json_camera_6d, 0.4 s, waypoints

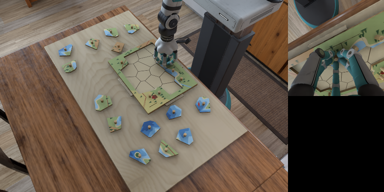R 106 -172 1127, 3 57 82, -73 57 -37, 21, tips 0 -18 147, 17 -5 146, 11 15 146, -11 15 147, -17 -6 146. Base. Camera 907, -1 -53 -85
{"arm": {"position": [0.106, -0.172, 1.127], "rotation": [0.683, 0.588, -0.433, -0.730, 0.572, -0.374], "gripper": 0.021, "thumb": [0.000, -0.018, 0.147], "index": [0.017, -0.005, 0.146], "middle": [0.011, 0.015, 0.146], "ring": [-0.011, 0.015, 0.147], "little": [-0.017, -0.006, 0.146]}, "base": [0.000, 0.000, 0.000]}

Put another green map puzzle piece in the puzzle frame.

{"arm": {"position": [0.105, -0.176, 1.120], "rotation": [0.683, 0.588, -0.433, -0.730, 0.572, -0.374], "gripper": 0.025, "thumb": [0.000, -0.020, 0.147], "index": [0.018, -0.006, 0.146], "middle": [0.012, 0.016, 0.147], "ring": [-0.012, 0.016, 0.147], "little": [-0.019, -0.006, 0.147]}, "base": [0.000, 0.000, 0.000]}
